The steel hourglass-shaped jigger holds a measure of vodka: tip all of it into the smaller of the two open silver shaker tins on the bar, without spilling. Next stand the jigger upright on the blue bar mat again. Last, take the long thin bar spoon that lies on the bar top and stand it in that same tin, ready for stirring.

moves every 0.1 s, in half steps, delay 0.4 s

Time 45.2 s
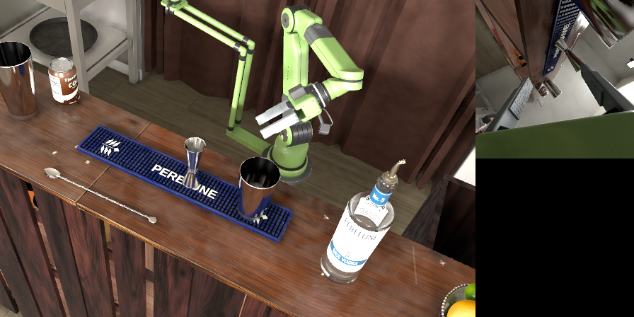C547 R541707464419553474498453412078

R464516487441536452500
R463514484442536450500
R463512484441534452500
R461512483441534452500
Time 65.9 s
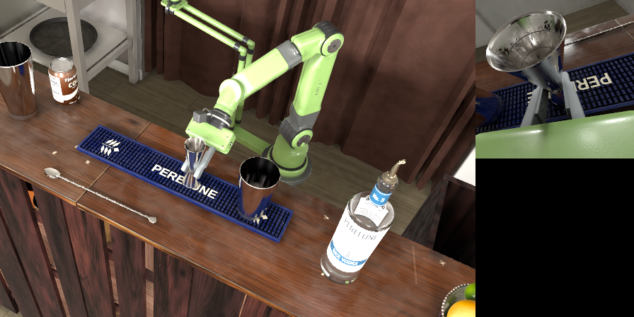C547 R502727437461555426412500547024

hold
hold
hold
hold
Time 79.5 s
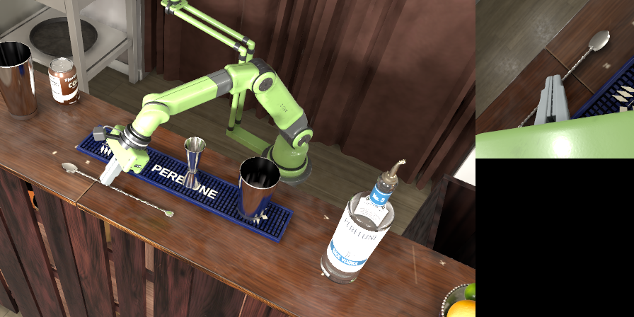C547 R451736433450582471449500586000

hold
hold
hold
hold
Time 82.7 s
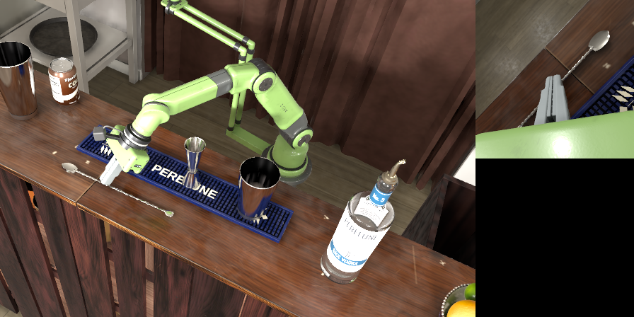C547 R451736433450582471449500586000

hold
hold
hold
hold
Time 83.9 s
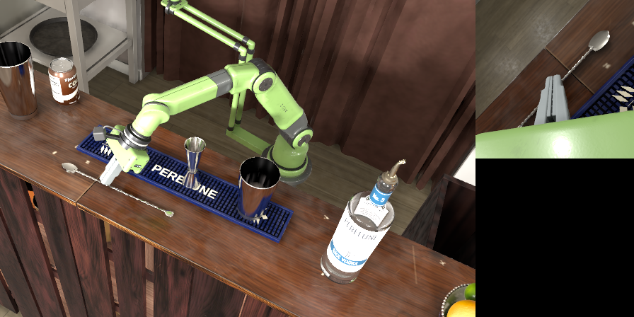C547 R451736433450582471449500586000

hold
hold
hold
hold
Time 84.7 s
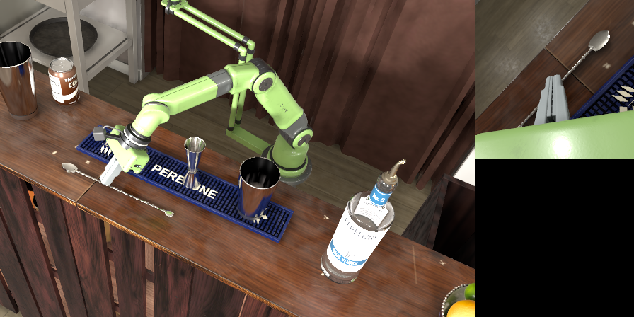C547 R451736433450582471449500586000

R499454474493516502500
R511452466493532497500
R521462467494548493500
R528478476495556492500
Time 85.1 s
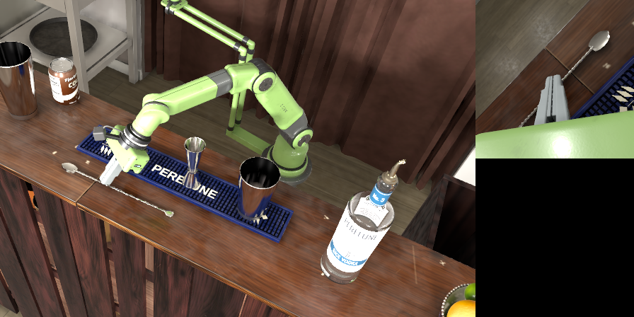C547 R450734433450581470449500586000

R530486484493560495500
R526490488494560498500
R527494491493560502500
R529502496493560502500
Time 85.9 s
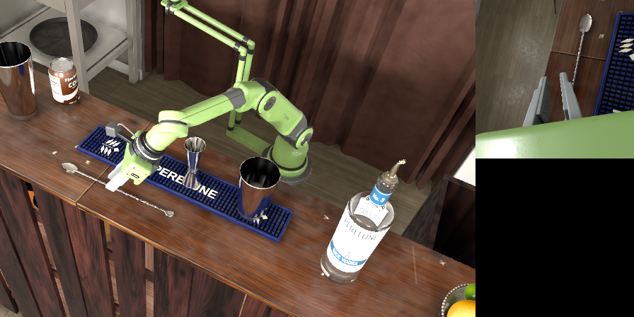C547 R458725425442581498510509599020

R521536519512504492500
R511522511507500494500
R504510506503500497500
hold
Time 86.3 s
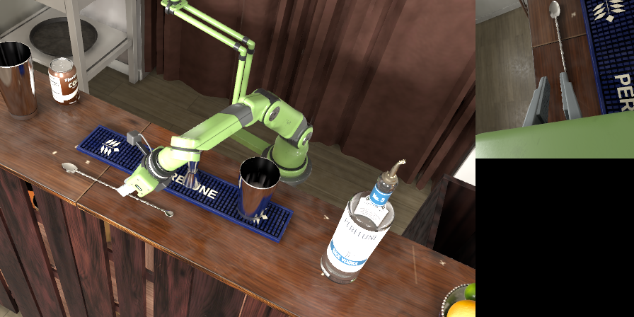C547 R466732428445581519540506592020

hold
hold
hold
hold
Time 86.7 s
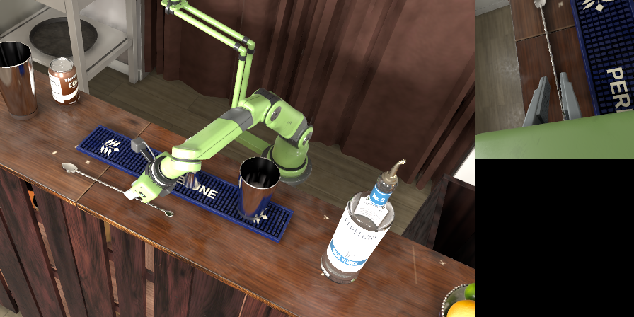C547 R468736430447582523541501591020

hold
hold
hold
hold
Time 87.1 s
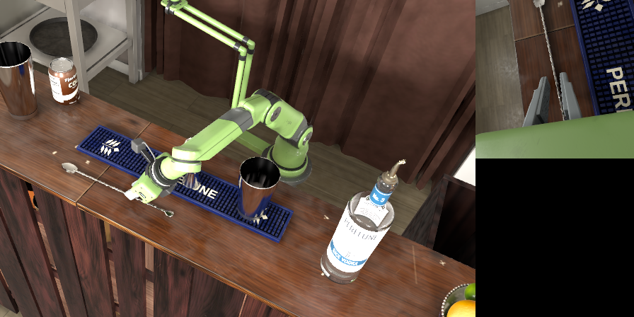C547 R468736430447582523541500591020

hold
hold
hold
hold
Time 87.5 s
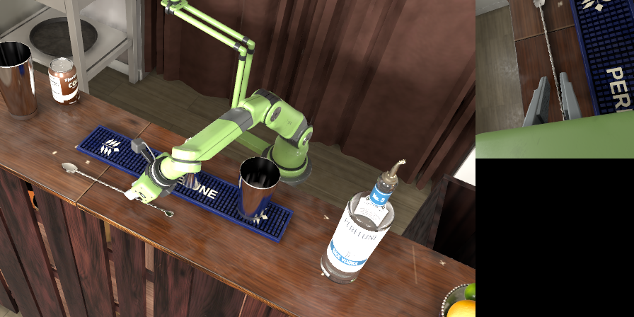C547 R468736430447582523541500591020

hold
hold
hold
hold
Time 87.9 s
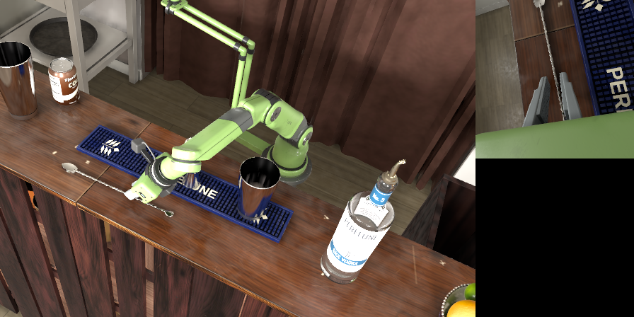C547 R468736430447582523541500591020

hold
hold
hold
hold
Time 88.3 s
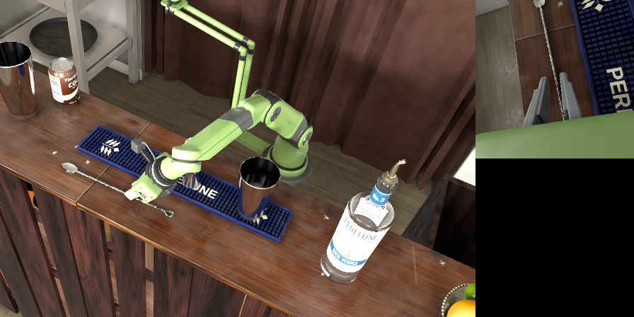C547 R468736430447582523541500591020

hold
hold
hold
hold
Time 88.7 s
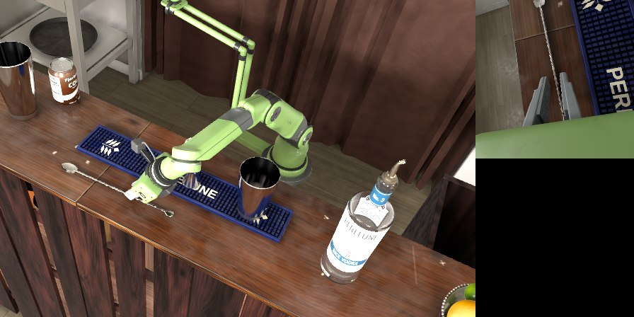C547 R468736430447582523541500591020

hold
hold
hold
hold
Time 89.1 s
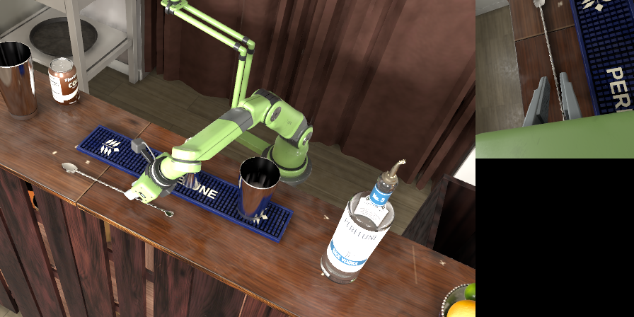C547 R468736430447582523541500591020

hold
hold
hold
hold
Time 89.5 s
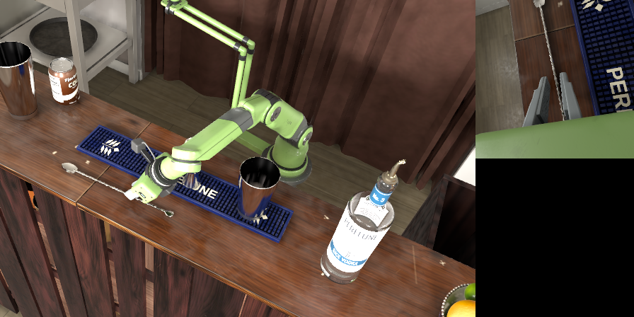C547 R468736430447582523541500591020

R500502500
R501506498
R499510497
R499512497
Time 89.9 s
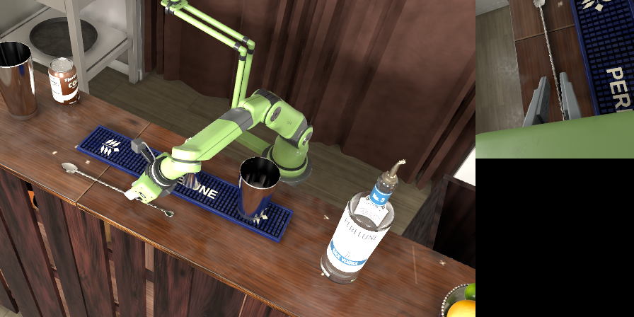C547 R468736430447582523541500591020

R500512500
R500512500
R500512500
R500512500
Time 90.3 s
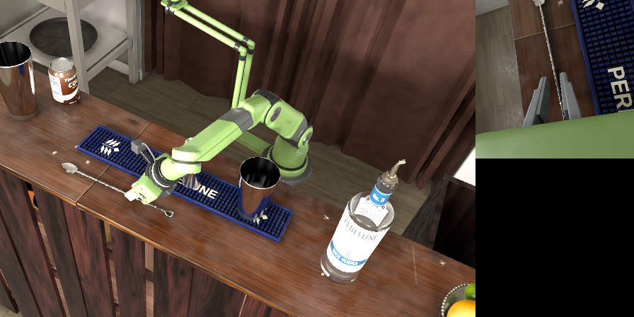C547 R468737430447582523540500591020

R500512500
R500512500
R500500500
hold
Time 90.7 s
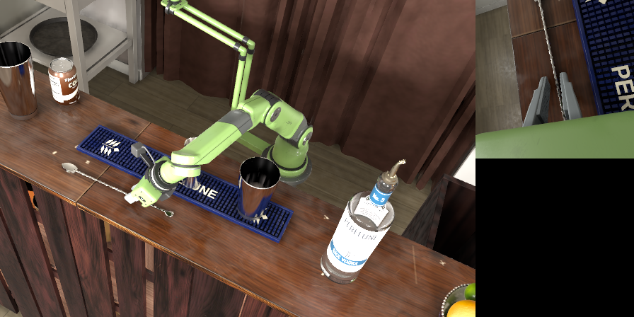C547 R468739430447582523541500591020

hold
hold
hold
hold
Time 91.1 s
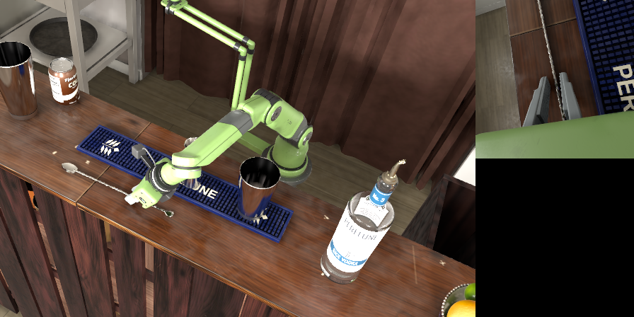C547 R468740430447582523541500591020

R497502501
R496504500500500500480
hold
hold
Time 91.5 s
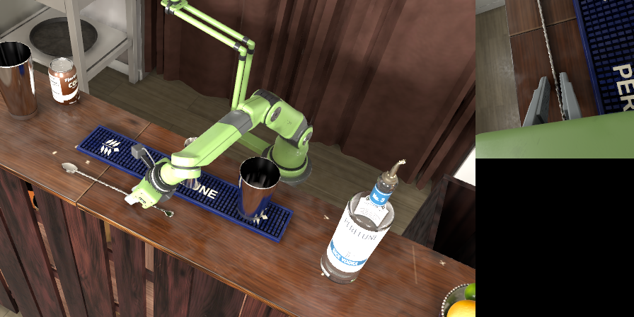C547 R468740430448582523541500591020

hold
R500500500
hold
hold
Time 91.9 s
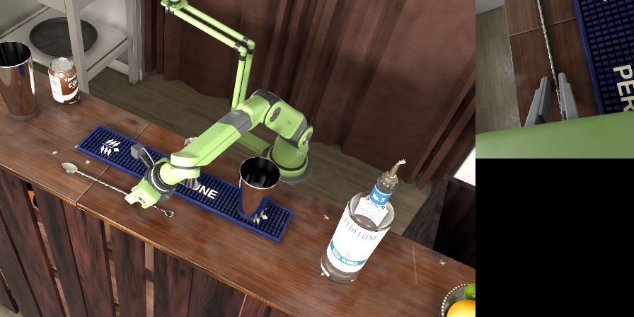C547 R468740430448582523541500591005

hold
hold
hold
hold
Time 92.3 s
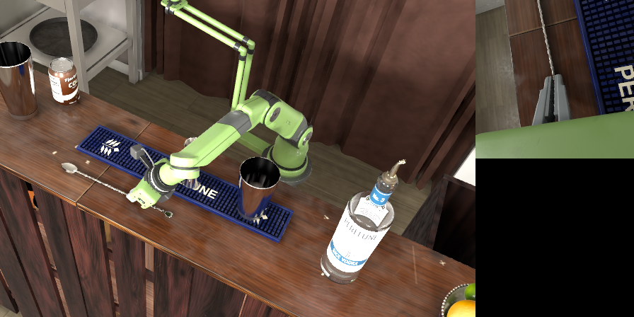C547 R467740430448582523541500591003

hold
hold
hold
hold
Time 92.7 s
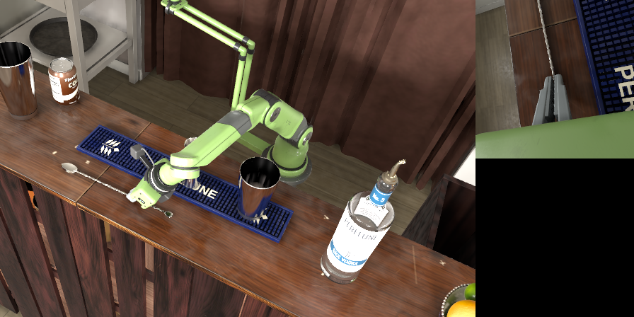C547 R467740430448582523541500591003

hold
hold
hold
hold
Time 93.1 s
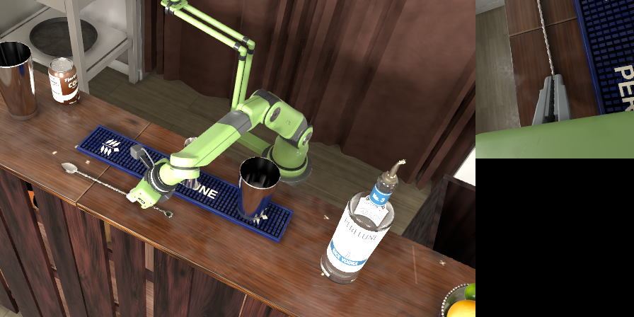C547 R467740430448582523541500591003

hold
hold
hold
hold
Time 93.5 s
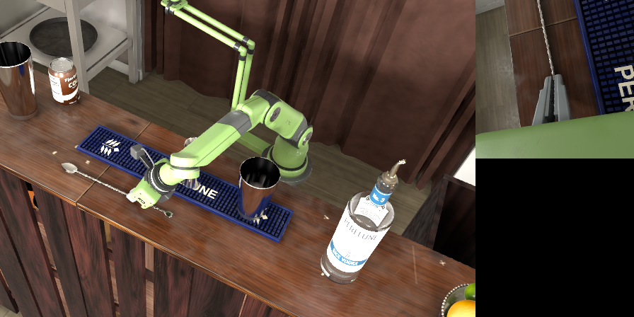C547 R467740430448582523541500591003

hold
hold
hold
hold
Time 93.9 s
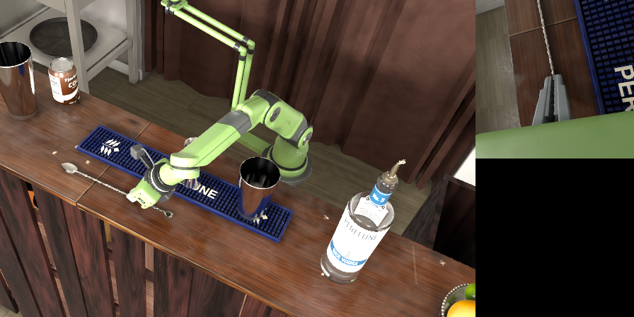C547 R467740430448582523541500591003

hold
hold
hold
hold
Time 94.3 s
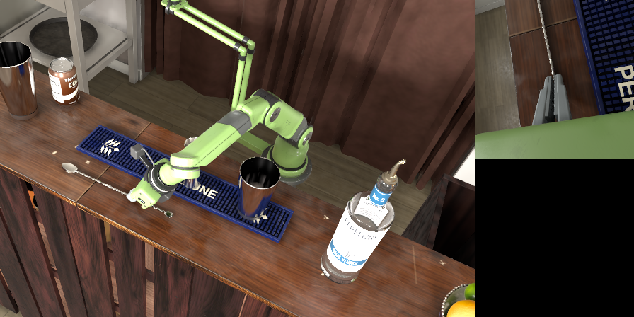C547 R467740430448582523541500591003

hold
hold
hold
hold
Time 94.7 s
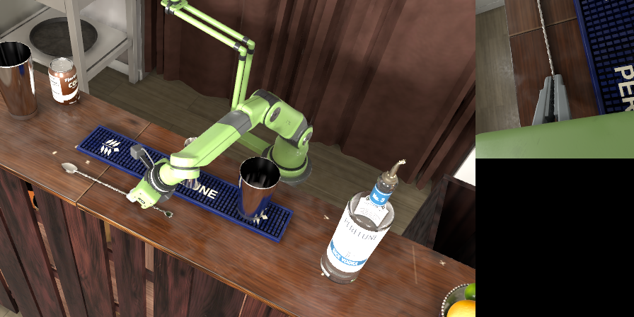C547 R467740430448582523541500591003

hold
hold
hold
hold
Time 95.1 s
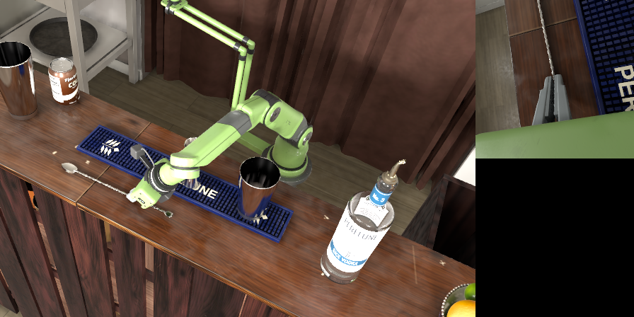C547 R467740430448582523541500591003

hold
hold
hold
hold
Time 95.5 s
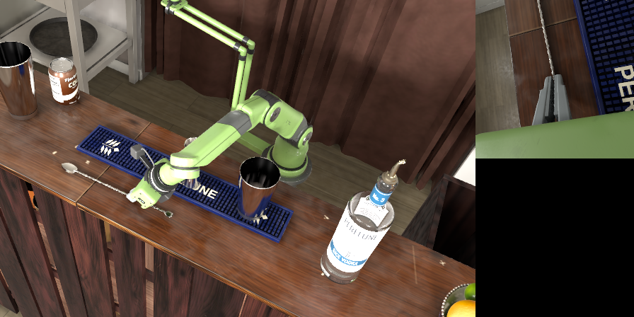C547 R467740430448582523541500591003

hold
hold
hold
hold
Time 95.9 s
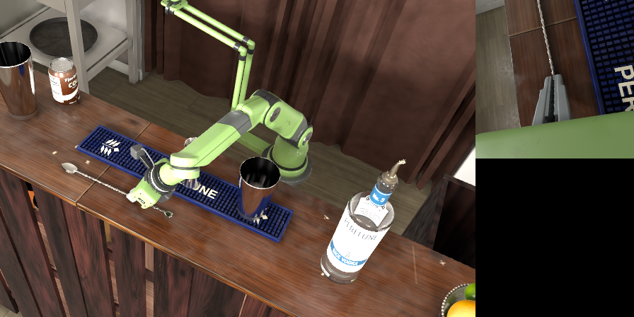C547 R467740430448582523541500591003

hold
hold
hold
hold
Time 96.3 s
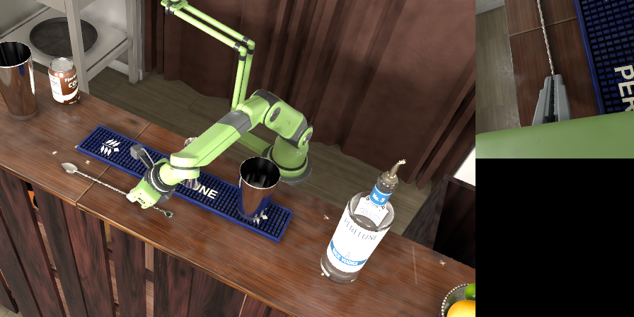C547 R467740430448582523541500591003

hold
hold
hold
hold
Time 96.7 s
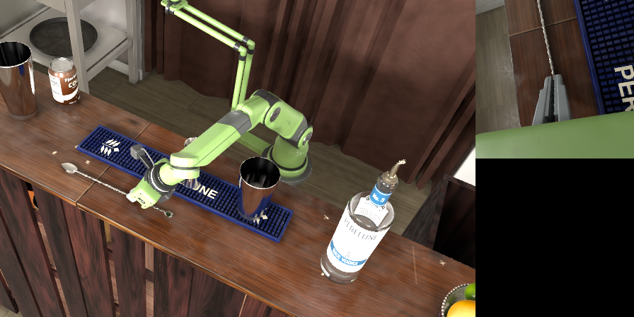C547 R467740430448582523541500591003

hold
hold
hold
hold
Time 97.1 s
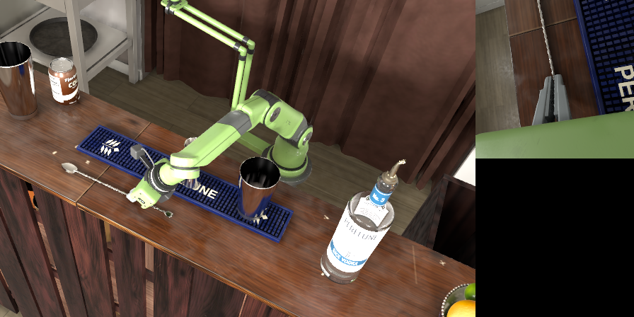C547 R467740430448582523541500591003

hold
hold
hold
hold
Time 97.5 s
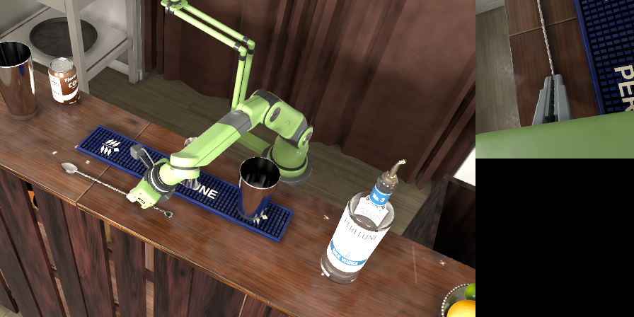C547 R467740430448582523541500591003

hold
hold
hold
R496488494495500502500
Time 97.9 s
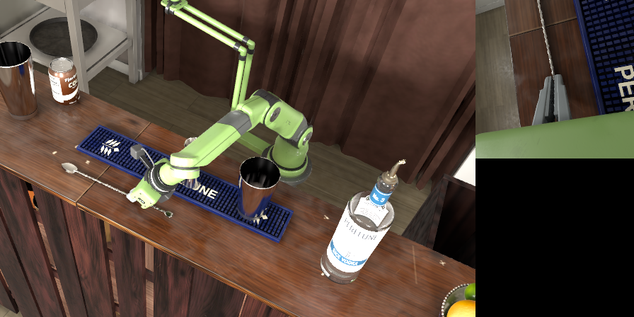C547 R467740430448582523541500591003

R497470486492500505500
R505444474482500508500
R522426465474502507500
R541422460465504502500
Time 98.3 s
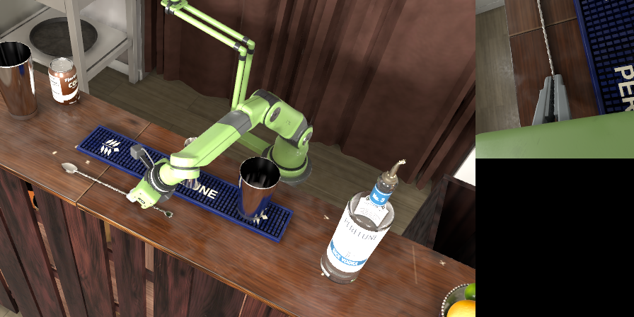C547 R467740430448582523541500591003

R555430457463506497500
R565440458462508492500
R567444464461508490500
R570446469463508486500
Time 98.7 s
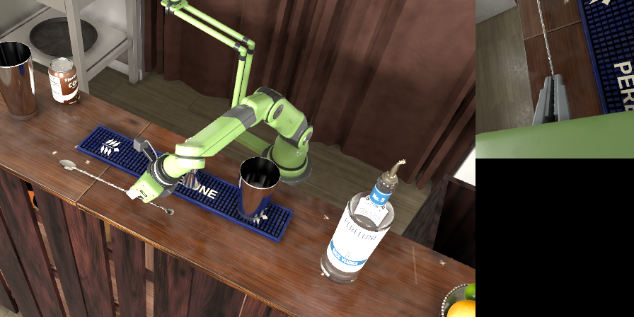C547 R470729425444582512541515590003

R573444470463508484500
R576442473464508482500
R575440477464506482500
R578440480465506480500
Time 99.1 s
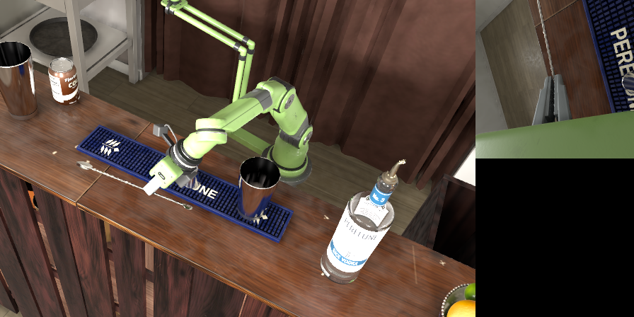C547 R482717417449586493547535581003

R579438483467506481500
R580434487467506479500
R578432491467504479500
R579430496466504476500
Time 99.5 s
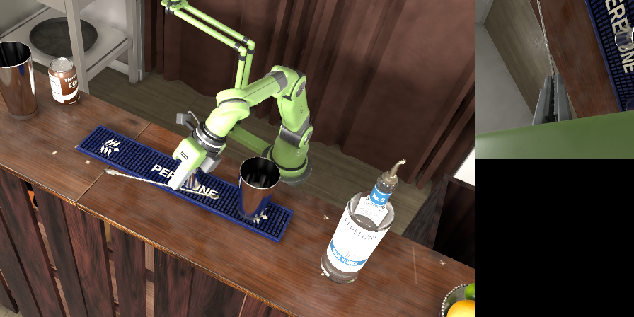C547 R497706412458587474556547569003

R582428499468502477500
R581426501469502475500
R580424503469500475500
R581420505469500475500
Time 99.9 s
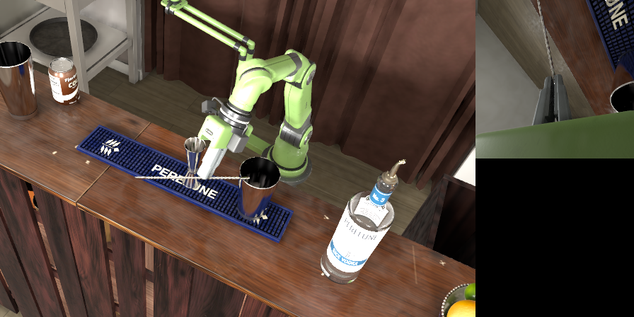C547 R512693410469585456565552555003

R580416509468498477500
R579414511470498478500
R578412515470496478500
R578410519471494480500
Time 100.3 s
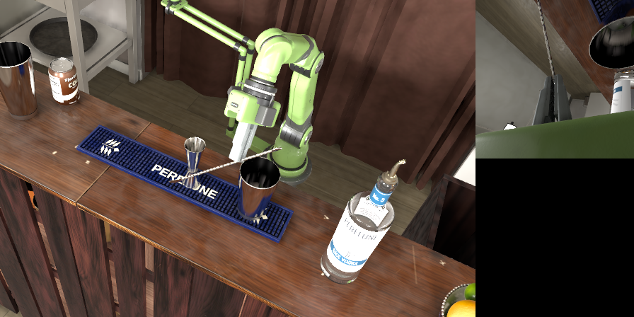C547 R528679410482577439574551543003

R576410525470492482500
R571420538475494486500
R565438548481496488500
R548482548495498490500
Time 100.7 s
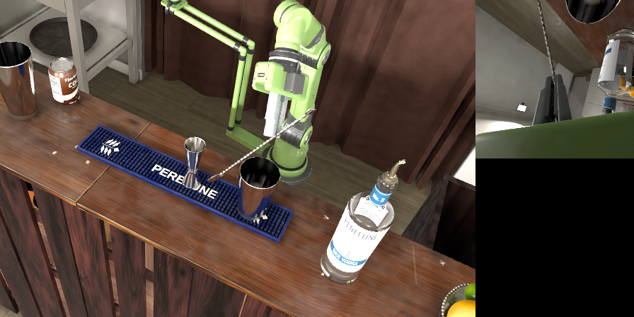C547 R544662412494565424581547535003

R529524537506500489500
R510540523512500492500
R504528512508500495500
R500514504
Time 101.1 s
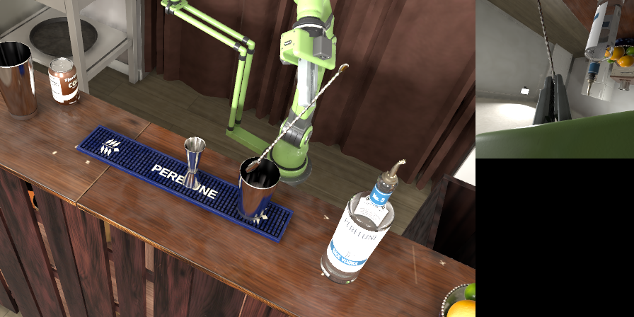C547 R557647420502553415584545530003

R501506503503500499500
hold
R500500500
hold
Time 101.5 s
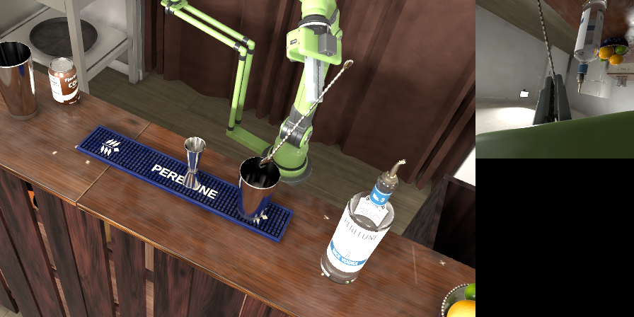C547 R560653424505557418586539533003

hold
hold
hold
hold
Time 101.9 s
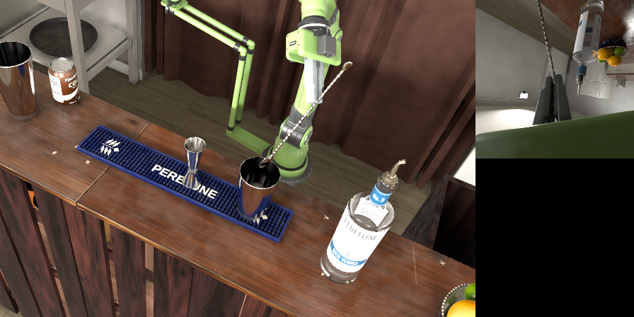C547 R560654424505558419586538533003

hold
hold
hold
hold
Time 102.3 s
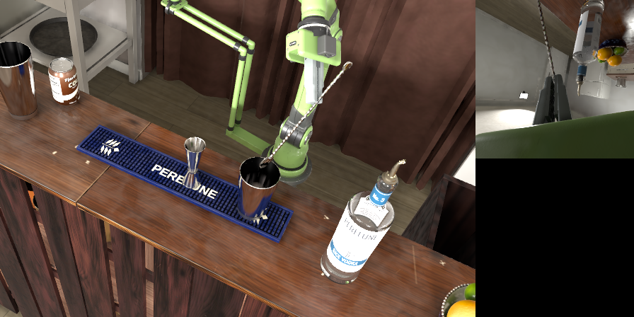C547 R560654424505558419586538533003

hold
hold
hold
hold
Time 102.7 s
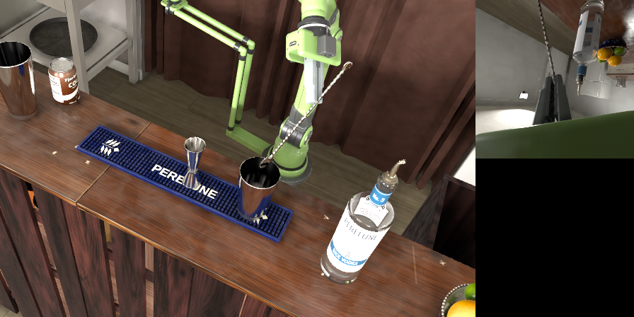C547 R560654424505558419586538533003

hold
hold
hold
hold
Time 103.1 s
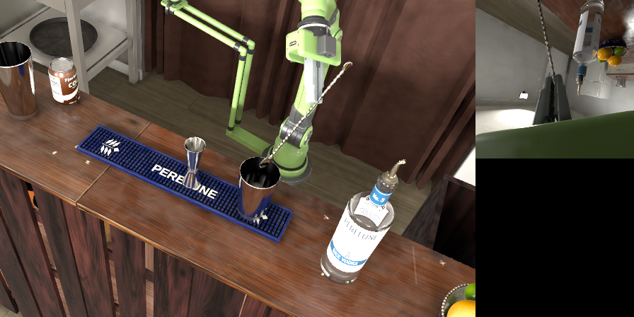C547 R560654424505558419586538533003

hold
hold
hold
hold
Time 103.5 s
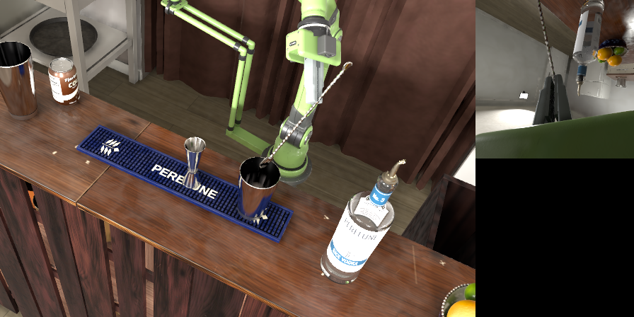C547 R560654424505558419586538533003

hold
hold
hold
hold
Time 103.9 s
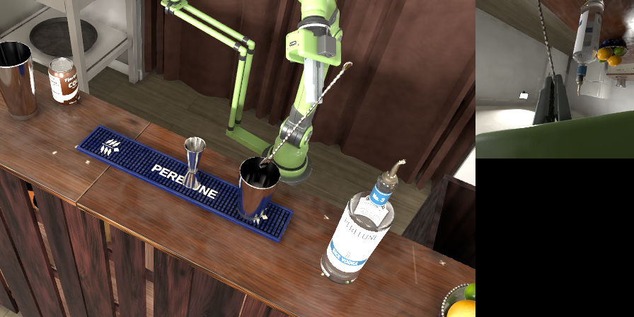C547 R560654424505558419586538533003

hold
hold
hold
hold
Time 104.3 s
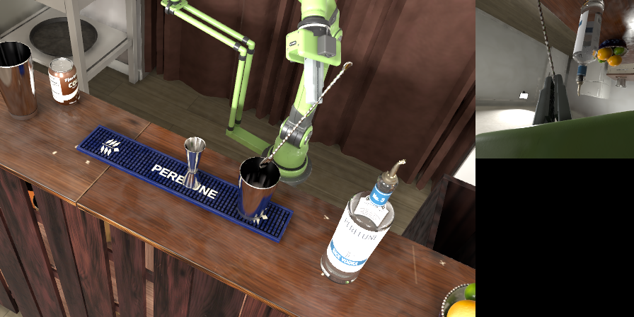C547 R560654424505558419586538533003

hold
hold
hold
hold
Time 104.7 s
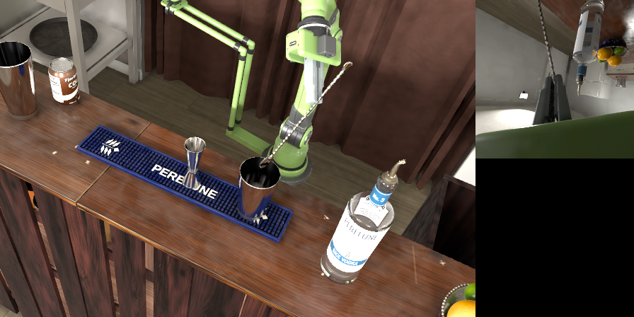C547 R560654424505558419586538533003

hold
hold
hold
hold
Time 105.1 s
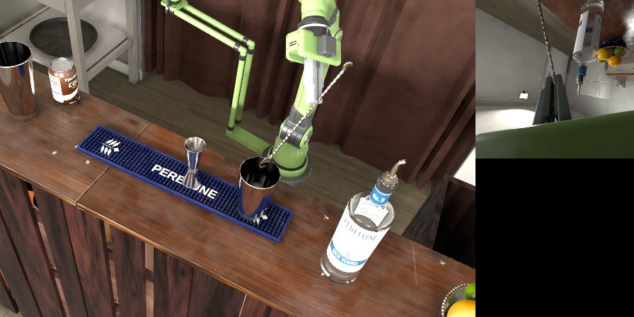C547 R560654424505558419586538533003

hold
hold
hold
hold
